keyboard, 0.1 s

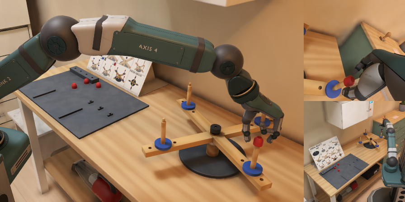R 277 458 625, 0 100 0, 100 0 -9, 24, tips 15 20 125, 15 74 125, 6 44 74. Base. Camera 655, 1 49 87, 100 -1 0

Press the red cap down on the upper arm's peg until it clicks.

> a5 r7 x1
